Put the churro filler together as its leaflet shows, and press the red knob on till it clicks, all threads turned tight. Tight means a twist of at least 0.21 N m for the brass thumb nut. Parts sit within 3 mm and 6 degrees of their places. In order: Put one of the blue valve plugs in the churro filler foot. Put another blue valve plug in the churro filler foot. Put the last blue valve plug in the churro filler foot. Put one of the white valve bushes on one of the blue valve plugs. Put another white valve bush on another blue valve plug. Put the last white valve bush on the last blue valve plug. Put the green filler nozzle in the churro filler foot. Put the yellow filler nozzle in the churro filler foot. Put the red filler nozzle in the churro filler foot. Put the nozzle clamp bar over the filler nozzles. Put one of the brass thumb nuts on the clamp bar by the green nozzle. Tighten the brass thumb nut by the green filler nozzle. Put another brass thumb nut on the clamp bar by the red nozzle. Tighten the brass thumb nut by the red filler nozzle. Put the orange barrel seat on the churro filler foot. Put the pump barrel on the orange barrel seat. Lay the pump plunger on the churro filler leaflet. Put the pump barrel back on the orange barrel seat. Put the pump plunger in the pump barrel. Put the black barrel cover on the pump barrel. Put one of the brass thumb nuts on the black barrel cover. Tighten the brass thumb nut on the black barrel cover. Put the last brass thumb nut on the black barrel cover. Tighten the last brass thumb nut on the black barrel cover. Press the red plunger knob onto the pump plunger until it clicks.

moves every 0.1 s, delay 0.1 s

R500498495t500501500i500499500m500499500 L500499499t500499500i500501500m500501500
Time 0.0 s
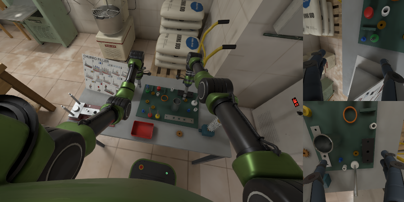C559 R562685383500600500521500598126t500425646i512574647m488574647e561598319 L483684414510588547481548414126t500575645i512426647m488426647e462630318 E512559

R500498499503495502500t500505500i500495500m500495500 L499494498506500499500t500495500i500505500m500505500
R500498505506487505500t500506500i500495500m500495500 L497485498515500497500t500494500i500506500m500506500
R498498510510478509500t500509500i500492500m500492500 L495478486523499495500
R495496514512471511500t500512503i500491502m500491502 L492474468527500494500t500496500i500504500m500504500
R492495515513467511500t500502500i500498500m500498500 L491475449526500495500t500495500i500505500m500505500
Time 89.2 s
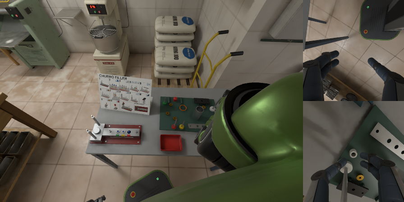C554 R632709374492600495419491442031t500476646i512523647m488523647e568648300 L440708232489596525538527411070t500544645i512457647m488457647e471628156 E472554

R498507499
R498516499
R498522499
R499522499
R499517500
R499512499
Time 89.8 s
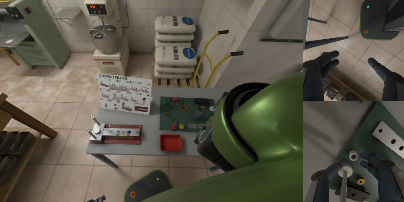C554 R632715374492600495419491442031t500476646i512523647m488523647e568647300 L440708232489596525538527411070t500544645i512457647m488457647e471628156 E472554

hold
hold
hold
Rt500505500i500495500m500495500
Rt500506500i500494500m500494500
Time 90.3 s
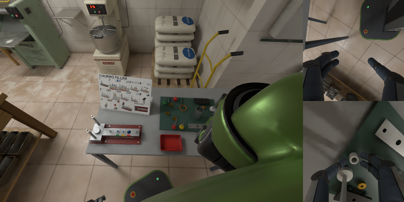C554 R632718374492600495419491442031t500476646i512523647m488523647e568647300 L440708232489596525538527411070t500544645i512457647m488457647e471628156 E472554

Rt500506500i500494500m500494500
Rt500506500i500494500m500494500
Rt500506500i500494500m500494500
Rt500501499i500499499m500494499
Rt500505498i500496498m500496498
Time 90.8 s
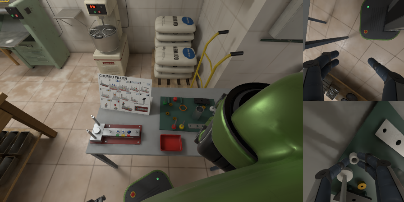C554 R632718374492600495419491442016t500483646i512517648m488516647e568647300 L440708232489596525538527411070t500544645i512457647m488457647e471628156 E472554

R500500500t500509496i500493497m500494497
Rm500495498
hold
Rm500495498
R499499499
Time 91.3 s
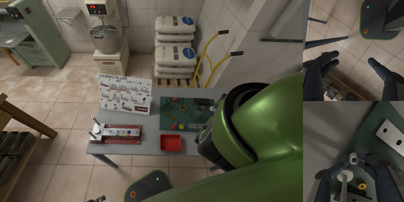C554 R632718374492600495419491442015t500484645i512516647m488515647e569647300 L440708232489596525538527411070t500544645i512457647m488457647e471628156 E472554

hold
hold
R499494499
R499488499
R499477499500500499500
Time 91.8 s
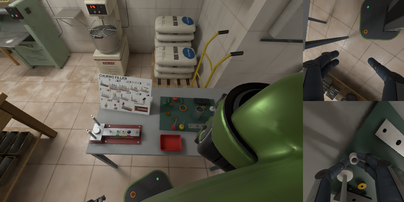C554 R632717374492600495419491442015t500484645i512516647m488515647e569647300 L440708232489596525538527411070t500544645i512457647m488457647e471628156 E472554

R498467499
R494453498500501499500
R488441498500502500500
R477433496499503501500
R466432494498503502500t500508497i500492497m500494497
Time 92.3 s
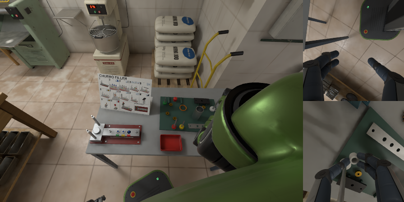C554 R630702374493600495419492443015t500484645i512516647m488515647e567648299 L440708232489596525538527411070t500544645i512457647m488457647e471628156 E472554

R451438492497502502500t500510496i500491497m500493497
R440447490496502502500t500511496m500492497
R429461488496501502500
R423473487496501502500i500490497
R419483486496499502500
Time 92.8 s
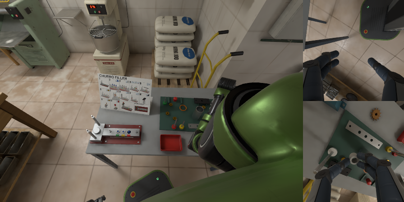C554 R610681371491599492417488445014t500484645i512516647m488515646e560651296 L440708232489596525538527411070t500544645i512457647m488457647e471628156 E472554

R417488485496498502500
R416492485496496502500
R416495484496495501500
R417497484496492500500
R417499483497490500500
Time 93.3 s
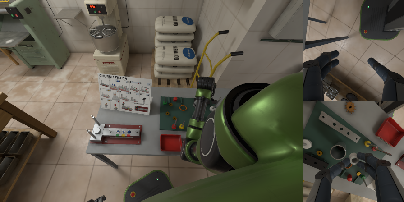C554 R578677366491599487420485443014t500484645i512516647m488515646e549654288 L440708232489596525538527411070t500544645i512457647m488457647e471628156 E472554

R417501483498488500500
R417503482499486500500
R417505481499485500500
R417506481500483500500
R417508481501481500500
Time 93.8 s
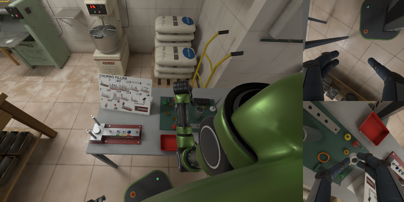C554 R546677360495598484430484430014t500484645i512516647m488515646e543656279 L440708232489596525538527411070t500544645i512457647m488457647e471628156 E472554

R418510480501480501500
R418512480501479501500
R418513479501479501500
R419516479502479501500
R419517478502479502500
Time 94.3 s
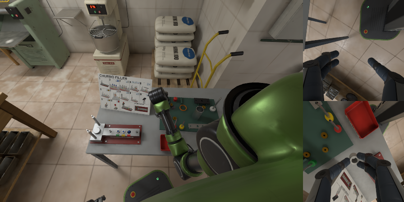C554 R514681353499599484452486414014t500484645i512516647m488515646e541656275 L440708232489596525538527411070t500544645i512457647m488457647e471628156 E472554

R420519478502479502500
R420520478502479502500
R422523478502480503500
R424524478502482503500
R431526480502484503500
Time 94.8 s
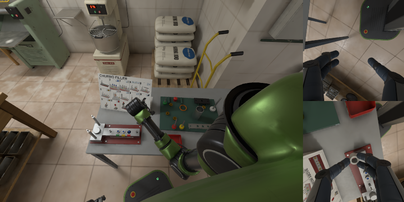C554 R484688345502599487477488403014t500484645i512516647m488515646e537656276 L440708232489596525538527411070t500544645i512457647m488457647e471628156 E472554

R439527482502486503500
R451528486502489503500
R462528489501491503500
R476526493501494502500
R487522495
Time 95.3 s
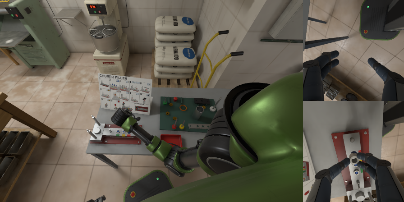C554 R463699339501599490494490401014t500484645i512516647m488515646e531655278 L440708232489596525538527411070t500544645i512457647m488457647e471628156 E472554

R495514498
R498507499500499501500
hold
hold
hold
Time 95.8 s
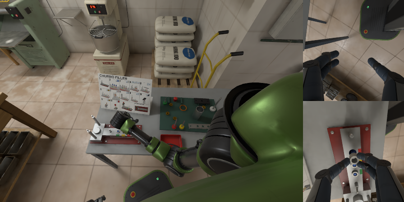C554 R460704338501600490496490401014t500484645i512516647m488515646e530655278 L440708232489596525538527411070t500544645i512457647m488457647e471628156 E472554

R501500500
hold
R502500500t500510497i500489496m500493498
R502501500
hold
hold
R501500500
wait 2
R502504500499500502500
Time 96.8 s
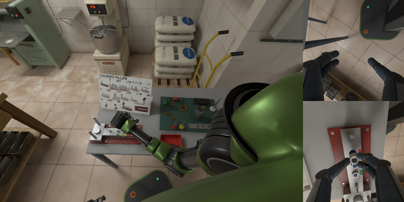C554 R461704339500600490496490401014t500484645i512516647m488515646e531655278 L440708232489596525538527411070t500544645i512457647m488457647e471628156 E472554

R503508500498500504500
R503512500498500504500
R503513500
R501514500
R501514500
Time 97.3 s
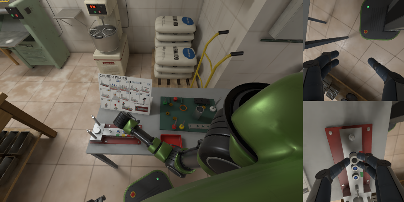C554 R462708339497599488497488401014t500484645i512516647m488515646e532655277 L440708232489596525538527411070t500544645i512457647m488457647e471628156 E472554

R500513500
R501511500
R501508500
hold
hold
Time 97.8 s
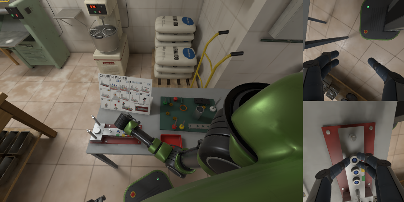C554 R461712339497599488497488401014t500485645i512516647m488515646e533655277 L440709232489596525538527411070t500544645i512457647m488457647e472628157 E472554

hold
Rt500507497i500492497m500494498
Rt500502499i500497499m500498499
Rt500499500i500501500m500501500
Rt500498500i500502500m500502500
Rt500496501i500503500m500503500
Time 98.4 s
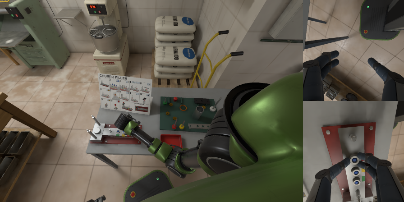C554 R461712339497599489497488401016t500484645i512518647m488516647e533655277 L440709232489596525538527411070t500544645i512457647m488457647e472628157 E472554

Rt500495501i500504500m500504500
Rt500493501m500504500
Rt500492501i500502500
Rt500491501
Rt500492501i500500499
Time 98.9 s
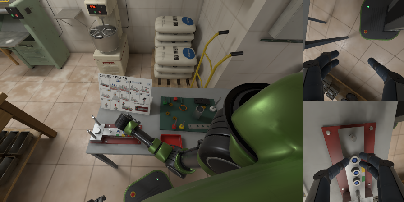C554 R461712339497599489497489401024t500481645i512522647m488521647e533655277 L440709232489596525538527411070t500544645i512457647m488457647e471628157 E472554

hold
Rt500494502
hold
Rt500494502
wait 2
R501497501
R501491501
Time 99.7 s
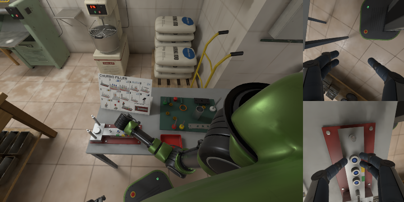C554 R461712339497599489497489401028t500477645i512522646m488522647e533655277 L440709232489596525538527411070t500544645i512457647m488457647e471628157 E472554

R503481503499500500500
R507471506498501499500t500503500
R519463515498501498500t500505499
R531461524498502498500t500505499i500499500m500499500
R543463533499502498500t500505498i500498500m500497499
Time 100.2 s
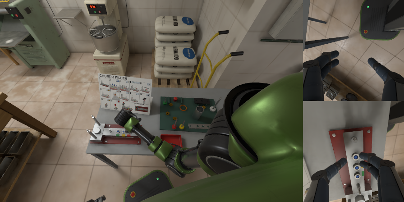C554 R465703341498599487496487401029t500476646i512522646m488522647e532655278 L440708232489596525538527411070t500544645i512457647m488457647e472628156 E472554

R551468539499503499500t500502500m500499500
R556474544499503499500t500503499m500497499
R557478546499503499500t500499500i500501500m500500501
R557482549500503499500t500499500i500500501m500500501
R556486550501503499500m500501500
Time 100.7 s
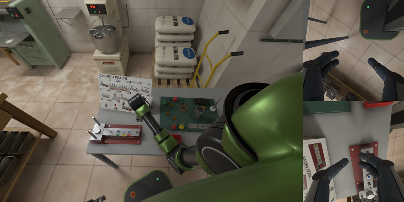C554 R484692357498599485492485401024t500479645i512521646m488520647e534655281 L440708232489596525538527411070t500544645i512457647m488457647e471628156 E472554

R556490552501503499500
R555493553501503499500
R554497554502503499500
R552501556
R551506556503502500500
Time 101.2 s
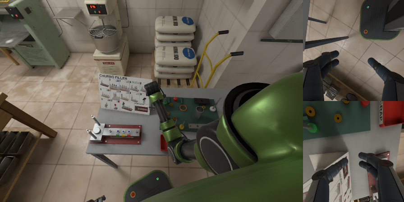C554 R506689378498599486488486402025t500478645i512520647m488520646e535654289 L440708232489596525538527411070t500544645i512457647m488457647e471628156 E472554

R549509556503502500500
R545511554503502500500
R541511550503502499500
R535511543
R529510536
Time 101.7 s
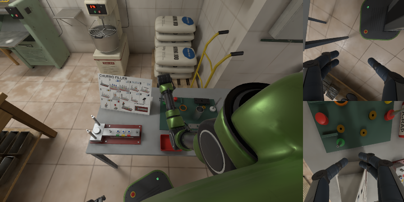C554 R524692399498599489485489402025t500478645i512520647m488520646e537650303 L440708232489596525538527411070t500544645i512457647m488457647e471628156 E472554

R521510525
R513509516
R507507507
hold
hold
